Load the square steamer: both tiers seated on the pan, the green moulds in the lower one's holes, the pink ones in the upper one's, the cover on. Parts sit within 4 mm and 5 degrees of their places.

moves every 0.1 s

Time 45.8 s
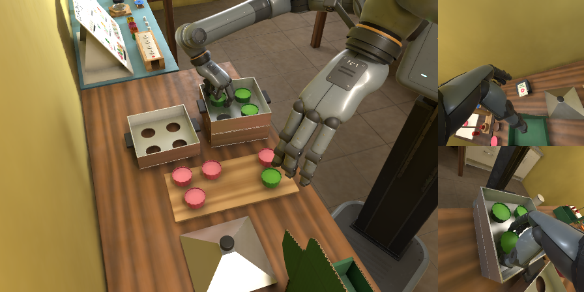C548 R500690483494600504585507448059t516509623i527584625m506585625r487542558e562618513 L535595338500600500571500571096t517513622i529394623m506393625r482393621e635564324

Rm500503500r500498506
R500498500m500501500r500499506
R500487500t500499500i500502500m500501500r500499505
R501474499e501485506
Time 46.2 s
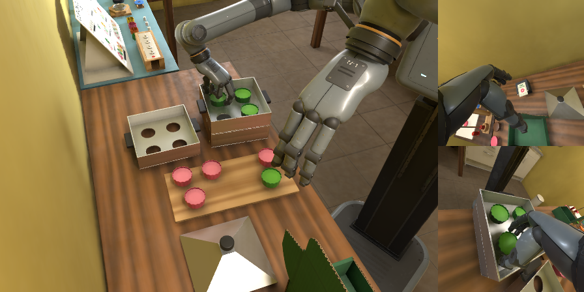C548 R500686483493600504585508448064t516507623i527587625m506587625r487540565e562617513 L535595338500600500571500571096t517513622i529394623m506393625r482393621e635564324

R505464493499499500500i500501500m500501500r500500502
R509461485498498500500
R516472472496497499500
R522487460494496499500
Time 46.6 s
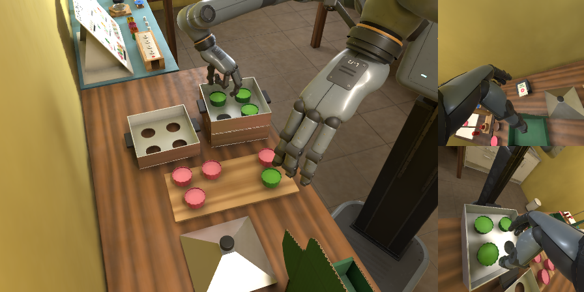C548 R506673474493600499587506451064t516506623i527587625m506587625r487540566e564611517 L535595338500600500571500571096t517513622i529394623m506393625r482393621e635565324

R525497454493495499500e505505502
R525500454493495499500e501505499
R525500454493495499500e499508497
R525500453493495499500e498510496
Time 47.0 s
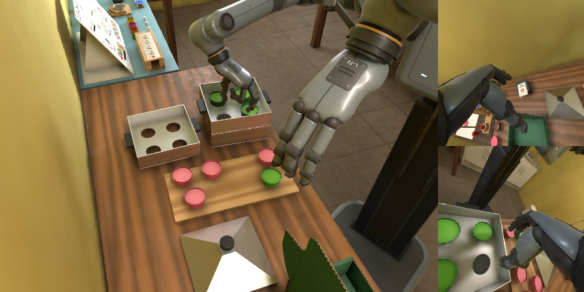C548 R516673454495599490591500458064t516506623i527587625m506587625r487540566e565614517 L535595338500600500571500571096t517513622i529394623m506393625r482393621e635564324

R525500454493495499500e495509494
R524501454493495499500e494509493
R524504454492495499500e493512491
R524509455492495500500
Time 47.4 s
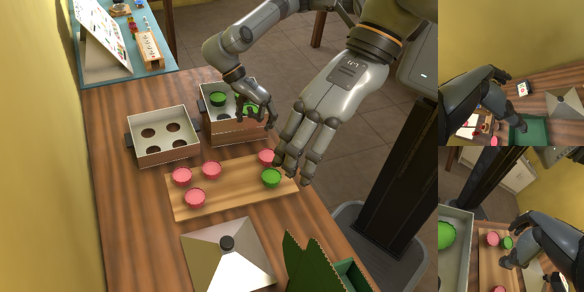C548 R527674433497598479593495465064t516506623i527587625m506587625r487540566e562618514 L535595338500600500571500571096t517513622i529394623m506393625r482393621e635565324

R523516456493495500500
R522522458493495499500
R520527462494496499500
R517529467494497500500
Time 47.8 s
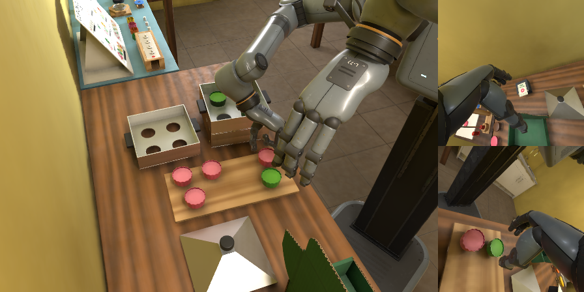C548 R537684416500596471596492472064t516506623i527587625m506587625r487540566e559627507 L535595338500600500571500571096t517513622i529394623m506393625r482393621e635565324

R511528478496498500500
R506524490498499500500
R502514497
hold
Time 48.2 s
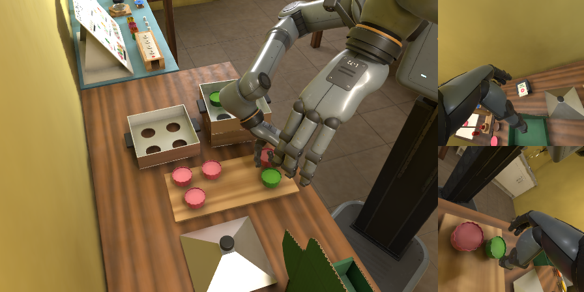C548 R539692411500595468596491473064t516506623i527587625m506587625r487540566e559633503 L535595338500600500571500571096t517513622i529394623m506393625r482393621e635565324

hold
hold
R500511499
R500523498
R499526498
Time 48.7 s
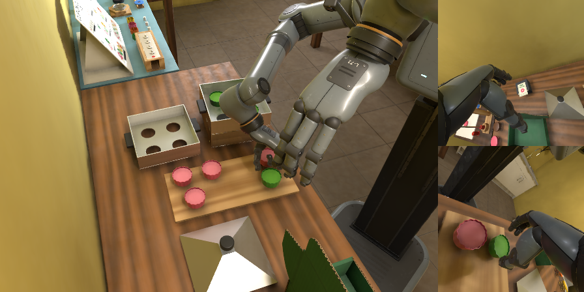C548 R539697411500595468596491473064t516506623i527587625m506587625r487540566e560635502 L535595338500600500571500571096t517513622i529394623m506393625r482393621e635565324

R500522499
R500512500
hold
R500500500500500501500
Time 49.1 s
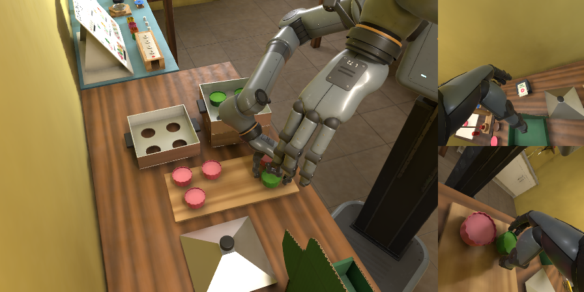C548 R539703410500595468596491473064t516506623i527587625m506587625r487540566e560637500 L535595338500600500571500571096t517513622i529394623m506393625r482393621e635565324

hold
hold
Rt500504500i500497500m500497500
R500500500t500509500i499491500m500492500
Rt500502500i500499500m500499500
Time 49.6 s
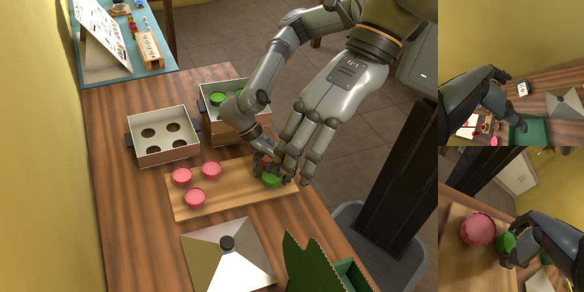C548 R539703410500595468596491473058t516510623i527584625m506585625r487540566e560637500 L535595338500600500571500571096t517513622i529394623m506393625r482393621e635565324

Rt501506500i500498500m500498499
Rt501510500i500496500m500496499r500500497
Rt501515499i499492500m500492499
Rr500500497
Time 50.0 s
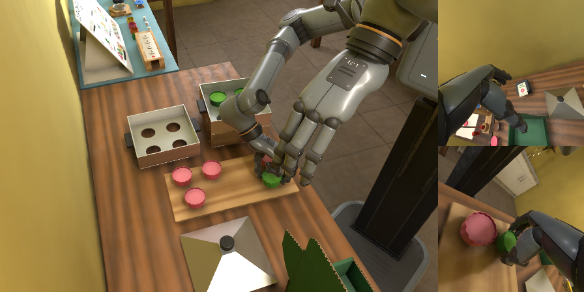C548 R539703410500595468596491473050t517515624i527581625m506582624r487540564e560637500 L535595338500600500571500571096t517513622i529394623m506393625r482393621e635565324

R501498500t501513498i500493499m500492499r500500497
R501488500r500500497
R500475501
R498463504r500500497
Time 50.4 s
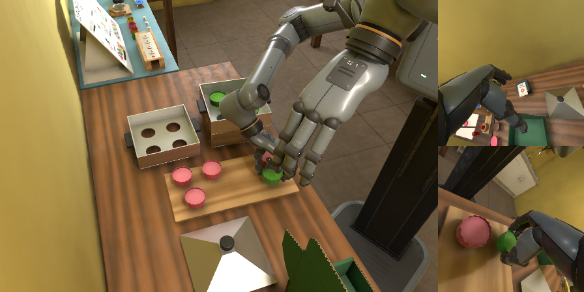C548 R539697410500595468596492473049t517515623i527580624m506581624r487540561e560635502 L535595338500600500571500571096t517513622i529394623m506393625r482393621e635565324

R495456509e496478512
R491455516500501499500e498475515
R486458523500503499500r500501498
R482463528500503500500
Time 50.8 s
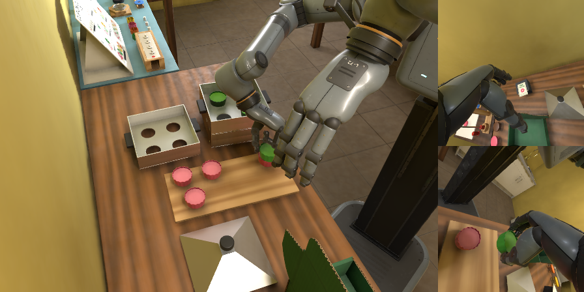C548 R535678417499595468595491471049t517515623i527580624m506581624r487540558e560625508 L535595338500600500571500571096t517513622i529394623m506393625r482393621e635565324

R479469534500503500500
R477479538500504499500r500501499
R474488542500504499500
R472495544501504500500
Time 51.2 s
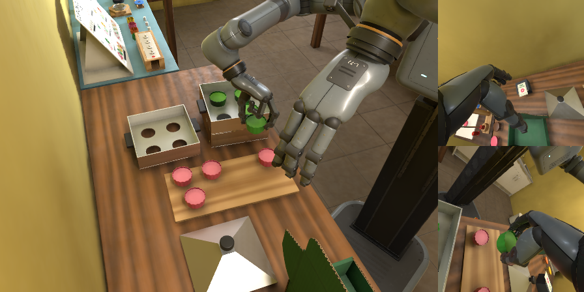C548 R525668433497595468594491466049t517515623i527580624m506581624r487542557e564620514 L535595338500600500571500571096t517513622i529394623m506393625r482393621e635565324

R472499544501505500500e507494507
R472501544500505500500e505495505
R473501544500505500500e502496503
R474504542501504500500e500497501
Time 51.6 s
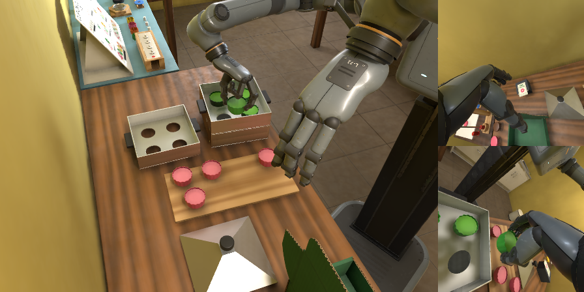C548 R513668452495594468591491459049t517515623i527580624m506581624r487542557e567619516 L535595338500600500571500571096t517513622i529394623m506393625r482393621e635564324

R476508538501504500500e496499498
R485514524e498502498
R494518511
R498513503
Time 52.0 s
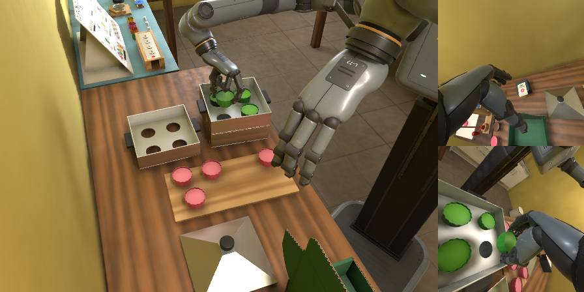C548 R506673463494595468589491456049t517515623i527580624m506581624r487542557e566619515 L535595338500600500571500571096t517513622i529394623m506393625r482393621e635565324

hold
hold
R501500500
hold
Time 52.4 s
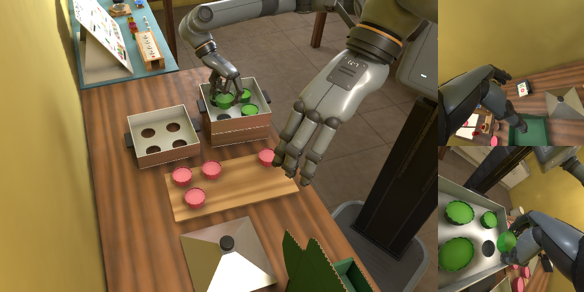C548 R506675463494595469590491456049t517515623i527580624m506581624r487542557e566620515 L535595338500600500571500571096t517513622i529394623m506393625r482393621e635565324

hold
R500500500
R500500500500501500500
hold
hold
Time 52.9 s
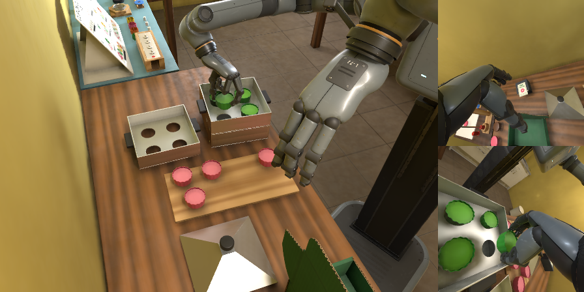C548 R505675463494595469589491455049t517515623i527580624m506581624r487542557e566620515 L535595338500600500571500571096t517513622i529394623m506393625r482393621e635565324

R500512500
R499525499
R499529499500500501500
R500526500
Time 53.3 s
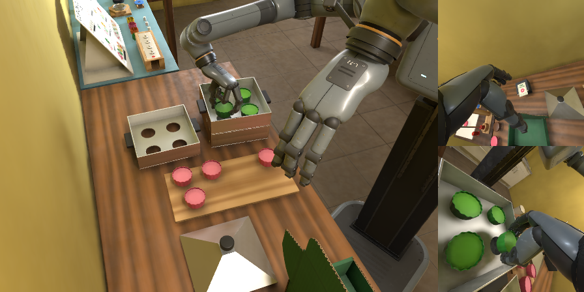C548 R505685463493595469589492456049t517515623i527580624m506581624r487542557e565623514 L535595338500600500571500571096t517513622i529394623m506393625r482393621e635565324

R501521500
R501515500
R500507500
R500502500
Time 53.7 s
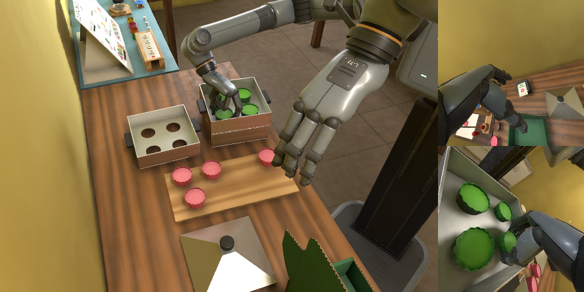C548 R505690463493595469589492456049t517515623i527580624m506581624r487542557e565626512 L535595338500600500571500571096t517513622i529394623m506393625r482393621e635565324

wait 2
R500501501t500507499i500497500m500496499
Rt500501500i500500501m500499500
R500501501t500499500i500501500m500501500
R500501501t500498500i500502500m500502500
Rt500498500i500502499m500502500
Rt501497500i500503500m500503500
Rt501493500i500503500m500504500r500499504
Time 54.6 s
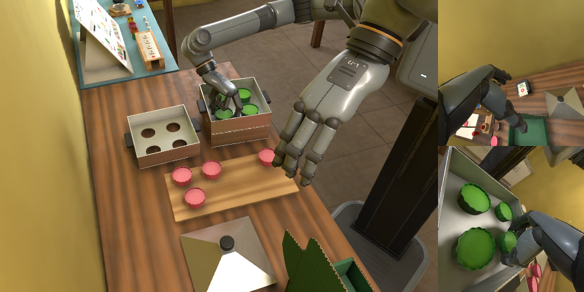C548 R505690463493595469589492456054t516513623i527583624m506584624r487542557e565626512 L535595338500600500571500571096t517513622i529394623m506393625r482393621e635565324

Rt501492500i500503500m500503500r500498506
Rt501492500m500501500r500498506
R500499500i500501500r500500506
R500491500m500499500r500500504e499494502
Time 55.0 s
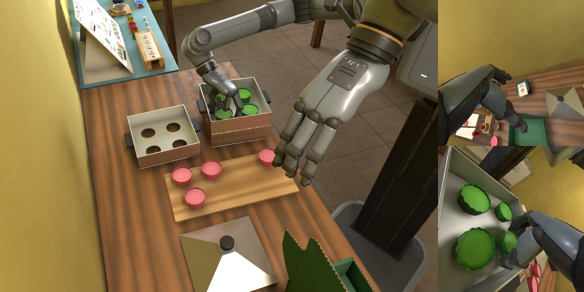C548 R505690463493595469589492456064t517505623i527586624m506587624r487540563e565626512 L535595338500600500571500571096t517513622i529394623m506393625r482393621e635565324

R500481500t501499500r500500503e499490504
R500472500t500502500e500487506
R501469500t500503500r500500501
R501472499
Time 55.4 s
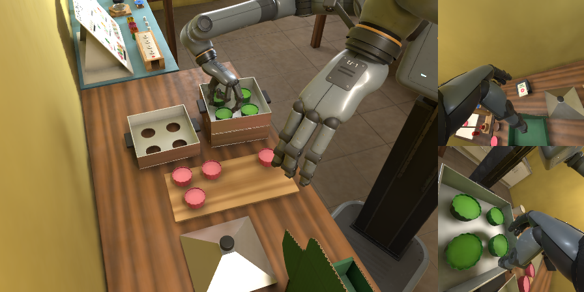C548 R505680464493595469589492455064t517506623i527586625m506586624r487540566e566621515 L535595338500600500571500571096t517513622i529394623m506393625r482393621e635564324

R500480500
R499489500
hold
hold
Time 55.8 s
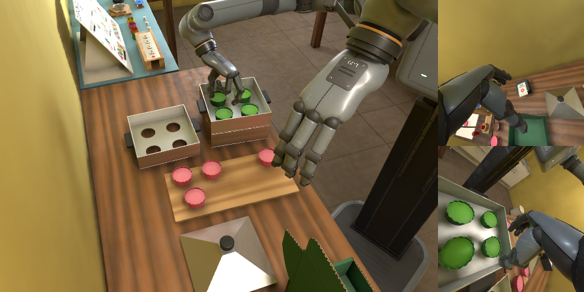C548 R505674463493595469589492455063t517507623i527586625m506586624r487540567e566619515 L535595338500600500571500571096t517513622i529394623m506393625r482393621e635564324

hold
hold
Rt500498501i500503501m500501501r500500501
Rt500492501i501510501m500506501r500499513
Rt500485500i501514500m500514501r500511539
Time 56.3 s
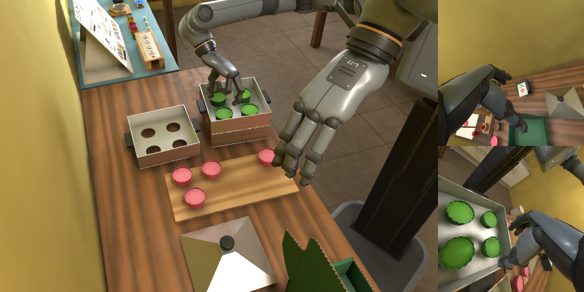C548 R505674463493595469589492456072t517502624i528593626m506590625r487539574e566620515 L535595338500600500571500571096t517513622i529394623m506393625r482393621e635564324

Rt500483498i501513499m500518500r497547553
Ri501509499m500515499r495564540
Ri501506498r496549518
Rr498523501
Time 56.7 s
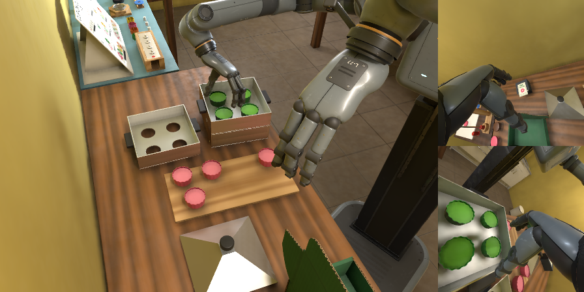C548 R505674463493595469589492456096t517488622i529603624m506607625r483597623e566620515 L535595338500600500571500571096t517513622i529394623m506393625r482393621e635564324

Rr499512498
R499500499t500502501i500499500m500497500r500503498
R493502493502503500500t500507502i499494500m500492500r500495499
R486504486505508500500t500511502i499490500m500488500r501490499
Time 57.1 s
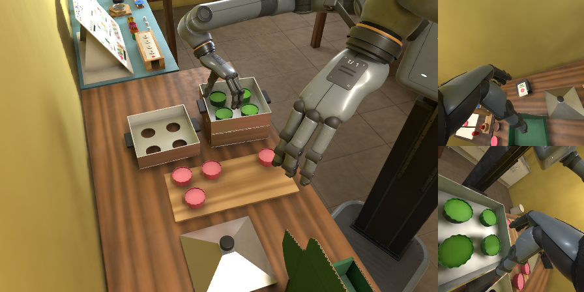C548 R503675462492595471588493452092t517491623i528597626m506602625r483599621e565620515 L535595338500600500571500571096t517513622i529394623m506393625r482393621e635564324

R478506480508511500500t500513501m500488500r501489500
R472508475510514500500i499492499m500488500r501489500
R469509473511515501500i499490500m500488500r501488500
R469509472511515501500i499489500m500488500r501488500e477500477
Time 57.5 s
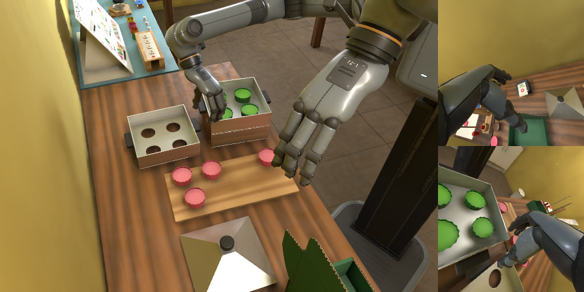C548 R491679451488599488576501435066t517504625i527585625m506587625r484585621e556620507 L535595338500600500571500571096t517513622i529394623m506393625r482393621e635564324

R470508472510516501500t500502498i499489500m500488500r501488500e477501475
R469508472510516501500t500508499i499489500m500488500r501488500
R469509472510515501500t500510500i499488500m500488500r501488500
R469510472510515501500t500511500i499492500m500489500r500495500
